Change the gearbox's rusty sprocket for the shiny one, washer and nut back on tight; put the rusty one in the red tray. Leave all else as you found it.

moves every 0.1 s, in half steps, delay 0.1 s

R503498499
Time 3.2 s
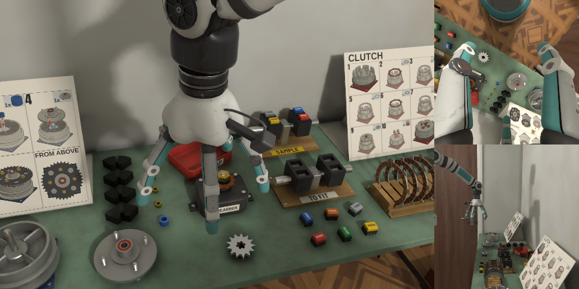C537 R498591349500600500401500512158t500410647i585472647m553573647r447573647l415472647e570481295

B502504500
B506514500
B512528500
B518541500
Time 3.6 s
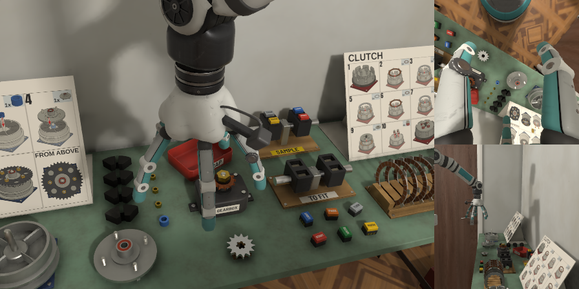C537 R495591351500600500401500512158t500410647i585472647m553573647r447573647l415472647e568481297

B522550500
B524554501
B523553501
B521547500
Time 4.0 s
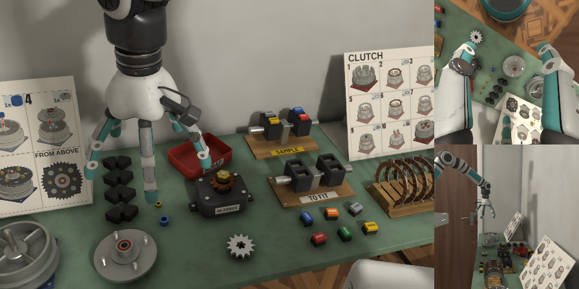C537 R474592363500600500401500512158t500410647i585472647m553573647r447573647l415472647e549481308

B517538500
B511526500
B505512500
hold
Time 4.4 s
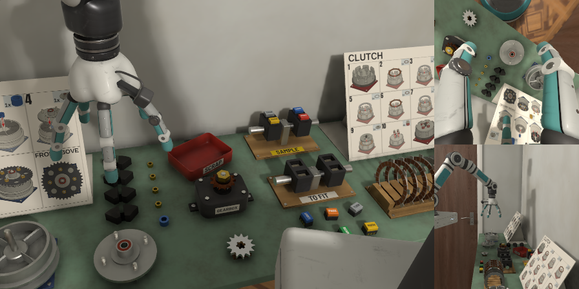C537 R460592372500600500401500512158t500410647i585472647m553573647r447573647l415472647e534480317

hold
R501498498
hold
hold
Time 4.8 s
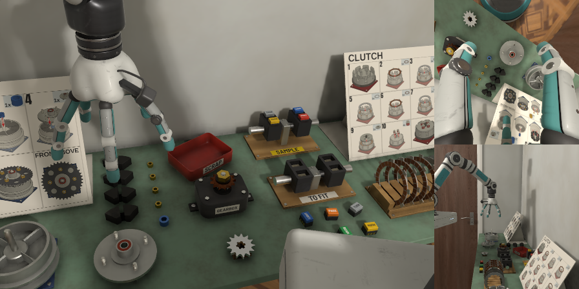C537 R461591371500600500401500512158t500410647i585472647m553573647r447573647l415472647e533481317

hold
hold
R513496506500506500500t500501500i499500500m499499500r501499500l501500500
R524496515502514501500t500504500i496501500m497496500r503496500l504501500
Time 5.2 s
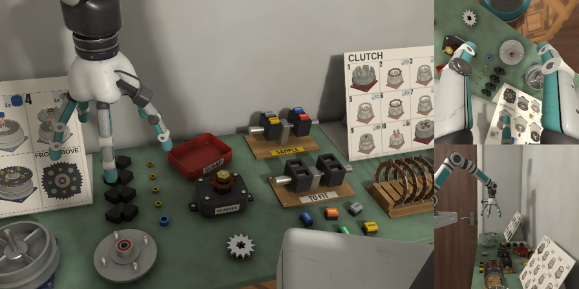C537 R461591372500600500401500512158t500410647i585472647m553573647r447573647l415472647e533481317

R538498528502518501500t500508500i493503500m496494500r504494500l507502500
R551498538500520500500t500510500i491503500m495492500r505492500l509503500
R562498547500522500500t500510500i490503500m494492500r506492500l510504500
R569498552500524500500t500508500i490503500m494491500r506491500l510504500
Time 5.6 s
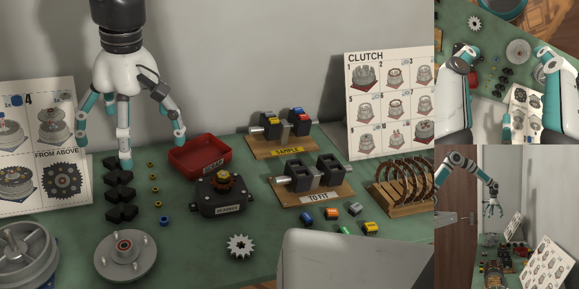C537 R469591379500600500403500526145t500420647i577475647m548565647r452565647l423475647e536480319

R572498554500526500500t500506500i490503500m494491500r506491500l510503500
R573498552500528500500t500505500i490503500m494491500r506491500l510503500
R571500553500530500500t500506500i490503500m493491500r507491500l510503500
R571504553500530500500t500507500i490504500m493491500r507491500l510503500
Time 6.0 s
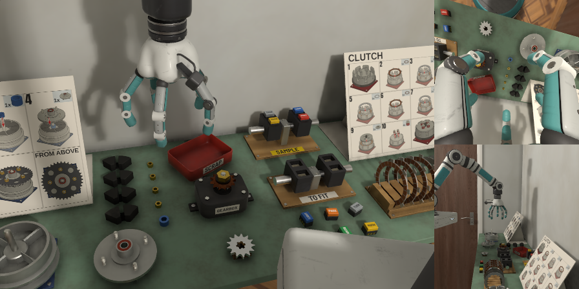C537 R484591390500600500410500545122t500428647i565479647m540555647r460555647l435479647e542479322

R569512552501530498500t500508500i490504500m493491500r507491500l510503500
R568522550501530498500t500508500i489504500m493491500r507491500l511503500
R562536547502528501500t500508500i489503500m493491500r507491500l511504500
R556548542502528501500t500508500i489503500m493491500r507491500l511504500
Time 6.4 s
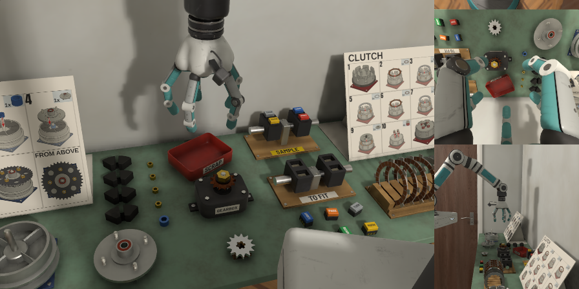C537 R499595402500600500423500563099t500437647i553483647m532544647r468544647l447483647e546480328

R546562534500526500500t500508500i489503500m493490500r507490500l511504500
R537572525501526498500t500509500i489504500m493490500r507490500l511504500
R526576516503524499500t500510500i488504500m493490500r507490500l512504500
R516574509502522501500t500511500i488504500m493490500r507490500l512504500
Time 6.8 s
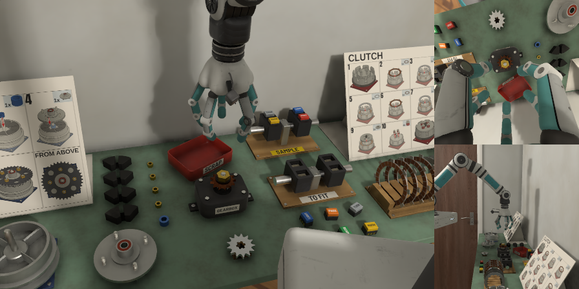C537 R508610409500600500437500577073t500448647i540487647m524533647r476533647l460487647e547485336

R510562502500518500500t500511500i494502500m496495500r504495500l506502500
R506548501500514500500t500511499i494502499m497496499r503496499l506502499
R503530499502508501500t500511499
R502518496t500502499m498498499r502498499
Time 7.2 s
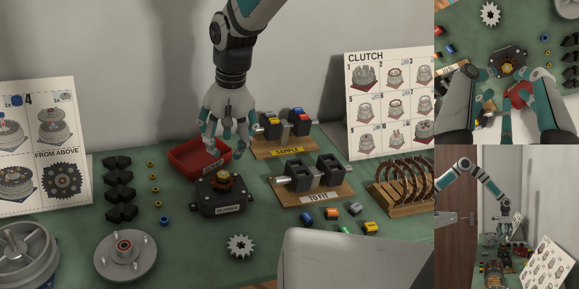C537 R509623411500600500447500585053t500461647i531490647m519526647r481526647l469490647e545491343

R502508496t500510496i483505493m489485493r511485493l517505493
Rt500501500i499500500m500499500r500499500l501500500
R501500498t500502501
Rt500500502m505507503r495507503
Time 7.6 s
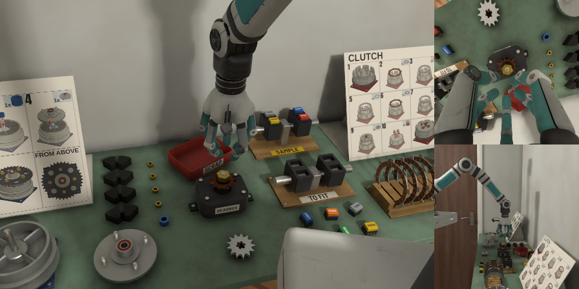C537 R509625410500600500447500585037t500468645i523492644m514519644r486519644l477492644e544492344

Rt500502501
Rt500514494i481507490m488484490r512484490l519506490
Rt500501500i501500500m500501500r500501500l499500500
hold
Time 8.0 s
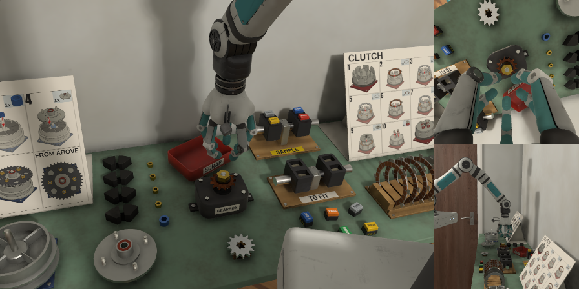C537 R509625410500600500447500585030t500474644i520493643m513517643r487517643l480493643e544492344

Rt500494503
hold
R503496497i502499501l498499501
R504496495
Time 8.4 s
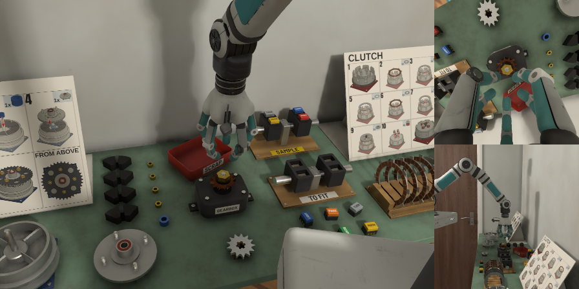C537 R509625410500600500447500585044t500470646i529491646m517524646r483524646l471491646e544492344

hold
hold
hold
R501514487
R501532478
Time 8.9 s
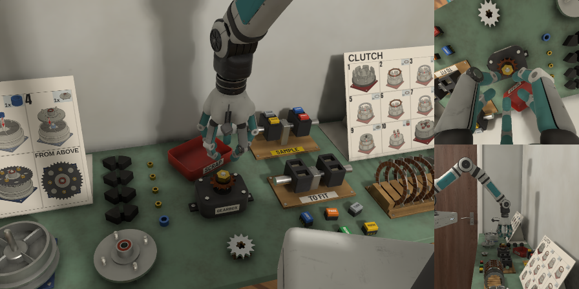C537 R509625410500600500447500585045t500469646i529490646m517525646r482525646l471490647e544492344

R503548479
R502554486
R501546492
R502528496
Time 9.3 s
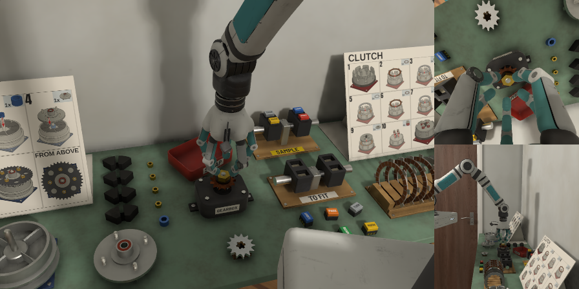C537 R509634407500600500447500585045t500469646i529490646m517525646r482525646l471490647e542496346

R503510497
R503500499
hold
R501498498
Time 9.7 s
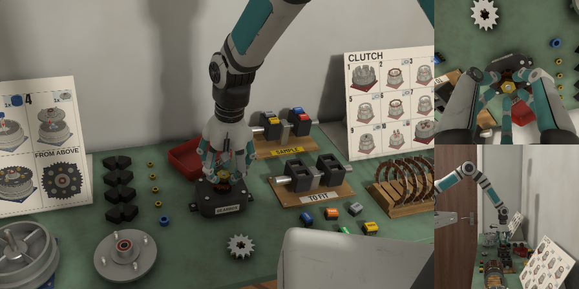C537 R509638407500600500447500585045t500469646i529490646m517525646r482525646l471490647e541498348

hold
R501502498
R503506499
R503510497
R502510496
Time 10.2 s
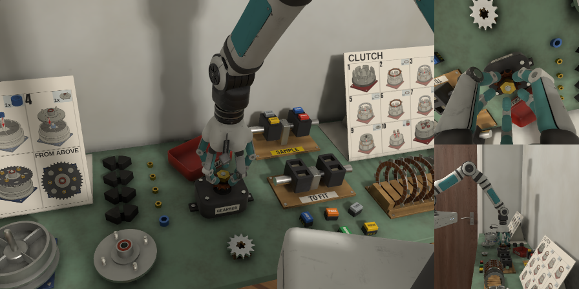C537 R509639407500600500447500585045t500469646i529490646m517525646r482525646l471490647e541499348

R502510496
R501508498
R503508499
R503508499
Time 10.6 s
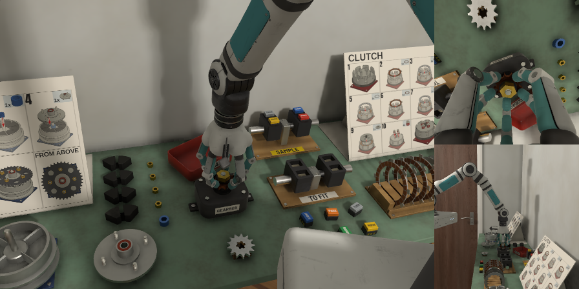C537 R509642407500600500447500585045t500469646i529490646m517525646r482525646l471490647e540500349

R502510496m500500501
R502498496r499501501
Rr499501502
R503498497m501501501
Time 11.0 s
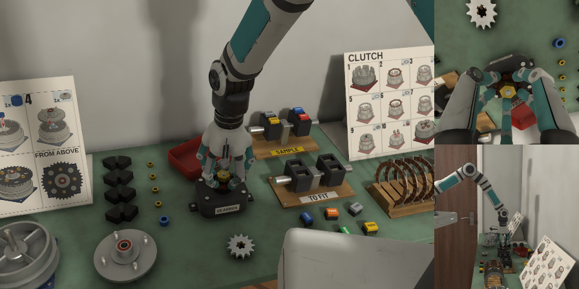C537 R509642407499600500447499585045t500469646i529490647m517524646r482525646l471490647e540500349

hold
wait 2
R502496496t500503500i497501500m498497500r502497500l503501500
R501494498t500506500i494502500m496494500r504494500l506502500
Rt500509500i491503500m494492500r506492500l509503500
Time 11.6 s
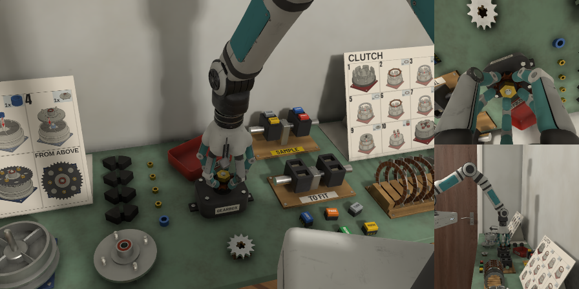C537 R509642407500600500447500585042t500471646i528491647m517523647r483524647l472491647e540500349

R503494499500498500500t500511500i489504500m493491500r507491500l511504500
Rt500510500i490504500m499499499r504495499l510503500
R503498497500496500500t500505500i497501500r500499499l505502500
R503500497500492500500t500501499i496502498m496495497r503496498l502501499
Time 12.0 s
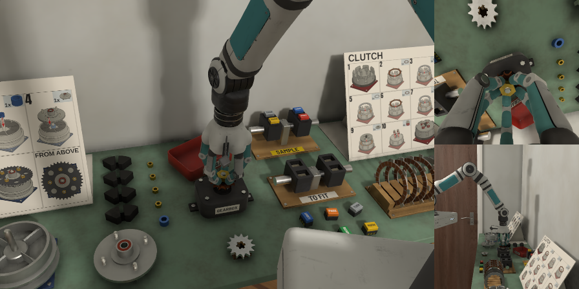C537 R509641407500600500446500584026t500481647i520493648m514520648r488517648l482494647e541500349

R503500499500486500500t500507496i486504492m490485493r509488493l510503494
R501500498500474500500t500514491i477507485m484477486r515480486l520506487
R502498496500456500500t500518489i471509481m482473481r518477482l525509483
R504498495500430500500t500518489i473509482m484474482
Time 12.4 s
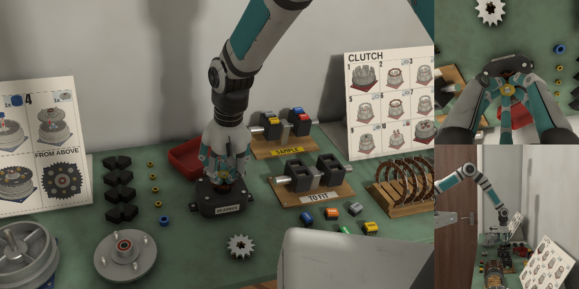C537 R509641407500600500434500575023t500482646i519494647m511519647r487515647l484493646e541500349

R504498495500410500500m486473482r520479482l524512482
R504498495500400500500i472508482m487473482
R504498495501398498500
R502498495501398498500
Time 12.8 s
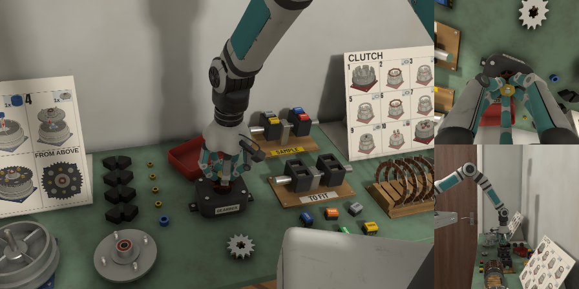C537 R509641407499600500402499519023t500483646i519494647m511519647r487515647l483494646e541500349

R502498495501398498500
R504498495500398500500i472508482m488473483r521480482l524512482
R505498493500396500500
R505498493501396498500
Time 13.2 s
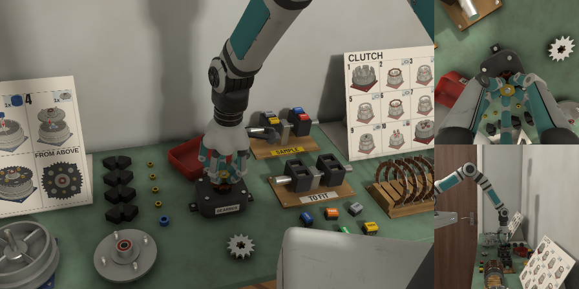C537 R509641407499600500415499447023t500483646i519493647m511518647r488515647l483494646e541500349

R505498493501398498500
R506498492501398498500
R508498492500398500500
R508498492498396499500
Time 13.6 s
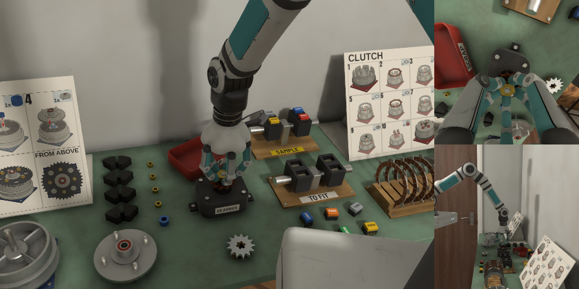C537 R508641407499600501474501403022t500482646i519492647m512518647r488515647l483494646e540500349

R508498492501404498500
R507498494501440498500i473511481m488473483l524512482
R509498495500476500500
hold
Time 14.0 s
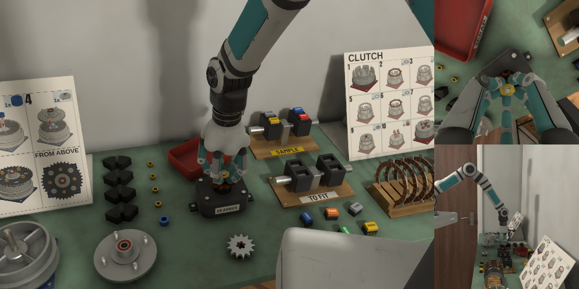C537 R508641407500600500528500404022t500482646i519492647m512517647r489515647l483495646e540500349

hold
R503498499500500500500
hold
R503498497
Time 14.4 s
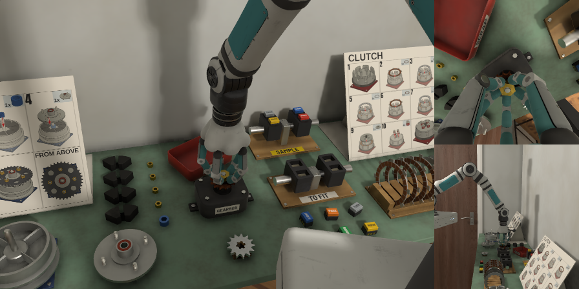C537 R508641407499600500529500404022t500482646i519492647m513517647r489515647l483495646e540500349

Ri473513481r518479483l524510482
R501498498
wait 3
R501498498500500500500
Ri473514480m487474483r517479483l524509483
